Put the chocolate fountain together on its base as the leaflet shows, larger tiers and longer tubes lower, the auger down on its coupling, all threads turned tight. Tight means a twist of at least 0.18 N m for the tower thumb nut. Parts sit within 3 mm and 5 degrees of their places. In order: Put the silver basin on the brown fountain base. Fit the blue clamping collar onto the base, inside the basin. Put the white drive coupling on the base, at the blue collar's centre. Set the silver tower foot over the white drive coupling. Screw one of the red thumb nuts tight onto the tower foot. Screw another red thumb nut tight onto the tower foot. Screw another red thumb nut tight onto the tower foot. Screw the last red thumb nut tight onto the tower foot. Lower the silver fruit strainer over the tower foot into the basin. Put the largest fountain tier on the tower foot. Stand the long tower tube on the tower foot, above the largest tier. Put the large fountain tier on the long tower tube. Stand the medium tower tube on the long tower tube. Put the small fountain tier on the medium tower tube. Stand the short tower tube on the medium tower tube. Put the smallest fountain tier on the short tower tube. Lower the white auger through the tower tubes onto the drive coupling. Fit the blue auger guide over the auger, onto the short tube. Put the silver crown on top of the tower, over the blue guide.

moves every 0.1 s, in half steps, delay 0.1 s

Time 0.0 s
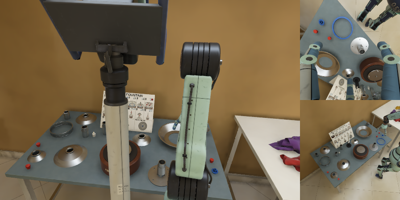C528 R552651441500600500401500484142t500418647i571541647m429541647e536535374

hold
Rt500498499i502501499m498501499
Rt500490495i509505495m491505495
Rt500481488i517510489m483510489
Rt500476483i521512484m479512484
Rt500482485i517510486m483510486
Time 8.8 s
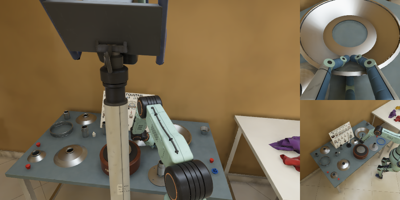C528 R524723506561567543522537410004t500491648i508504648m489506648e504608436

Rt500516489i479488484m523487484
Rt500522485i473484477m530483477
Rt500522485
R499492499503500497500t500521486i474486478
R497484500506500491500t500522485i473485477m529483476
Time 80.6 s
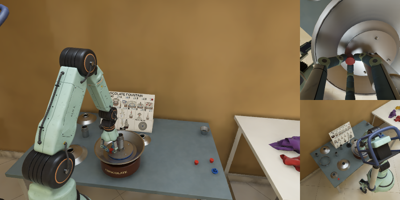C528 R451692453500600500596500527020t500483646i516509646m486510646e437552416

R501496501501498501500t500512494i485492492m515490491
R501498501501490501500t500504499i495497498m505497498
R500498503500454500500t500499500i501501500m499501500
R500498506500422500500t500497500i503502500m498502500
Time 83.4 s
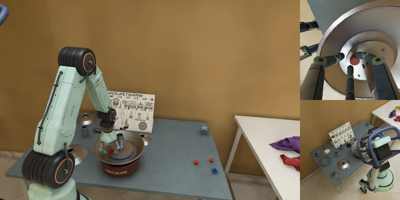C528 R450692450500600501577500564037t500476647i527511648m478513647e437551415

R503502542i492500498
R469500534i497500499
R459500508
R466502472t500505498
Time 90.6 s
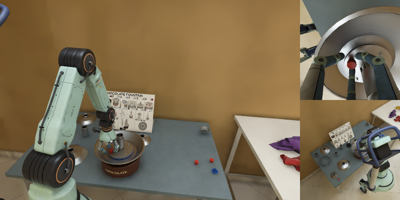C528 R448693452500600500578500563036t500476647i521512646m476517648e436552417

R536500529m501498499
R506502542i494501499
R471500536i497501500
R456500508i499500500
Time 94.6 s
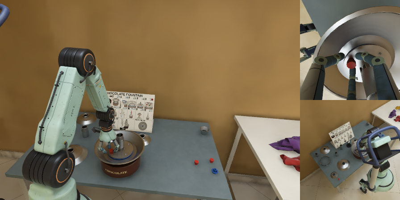C528 R448693452501600500578499563036t500476647i521512647m477518647e436551417

R536502529m500497500
R505502541i493501499m499499500
R469500534i498500499
R458500506t500505499
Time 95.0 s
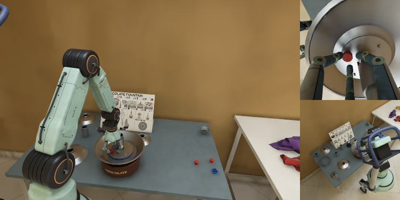C528 R453693455500600500578500563036t500471648i522512647m479512647e438553418

R466502472t500504499
R498500456t500501499
R526500461m502490499
R540500497
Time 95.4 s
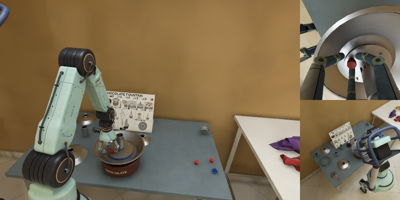C528 R449693451501600500578499563035t500476646i522512646m477515647e437551416

R536500529m501498499
R506502542i493501499
R471500536i497500500m500501500
R456500508t500505499i499500500m500501500
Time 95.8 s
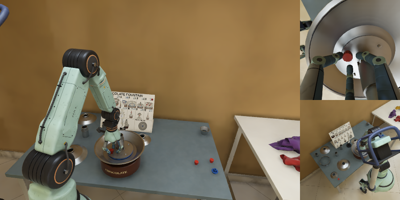C528 R453693455500600500578500563036t500471647i522512646m479512646e438553418

R464500471
R498500456
R528502460m502491499
R540500497m501492499
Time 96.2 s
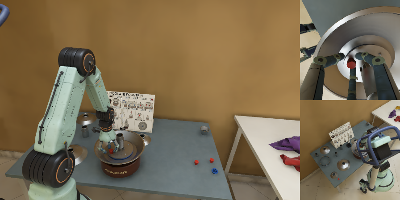C528 R448693452501600500578499563036t500476646i521512647m477519647e436552417

R534500531m500497500
R505500541i493501499m500499500
R474500536i498500499
R476500510i499500500
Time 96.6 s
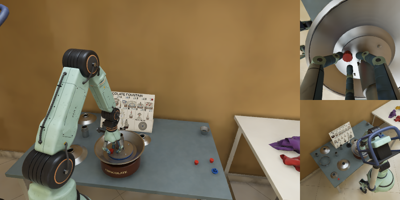C528 R453693455500600500578500563037t500471648i522512647m478512647e438553418

R493500479t500504499
R504500476t500501500
hold
hold
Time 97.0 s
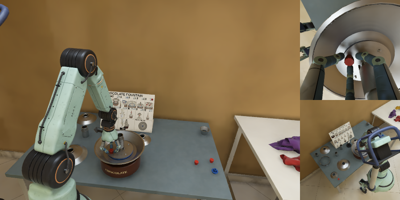C528 R451693454501600500578499563033t500476646i521512647m479513647e437552417

hold
hold
R497500517
R491500530
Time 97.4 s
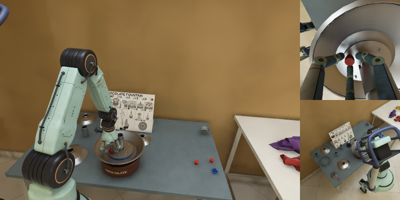C528 R451693454501600500578499563033t500476647i521512647m479513647e437553418

R479500505
R474500469
R499500455
R526502456499502501500m501491499
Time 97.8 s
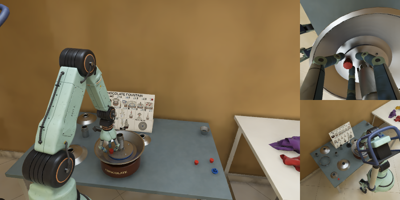C528 R447693455501600501578499563037t500476647i521512647m479523647e435552418

R529502481m501490499
R521502504m500497500
R517502514i492500498m499499500
R516500515i491501498
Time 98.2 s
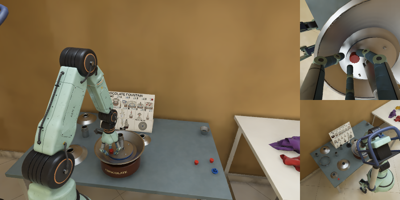C528 R452693450500600500578500563037t500476647i529509648m479511647e438551416

R514500514i492502498m500501500
R507500518
R485500527i499501500
R468500533i502500501
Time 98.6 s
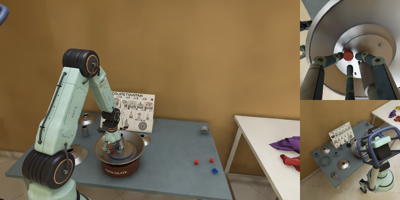C528 R454693453500600500578500562034t500473647i519513646m479512647e439553417

R475500512
R494502477500492500500t500504498i500499500m501499499
R502500475500458500500t500501500i500499500m501500500
R503500489500428500500t500506500i495497500m505497500
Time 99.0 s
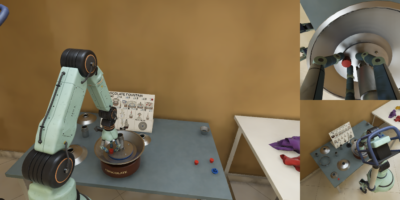C528 R450693455500600500577500564033t500476646i520512646m479513646e437553418

R500502500500444500500t500504500i498498499m502499499
R499502501500486500500t500510496i487492494m513492494
R500500500500538500500t500505500i496498500m501499500
R500498500500576500500t500499501i501501502m498501501
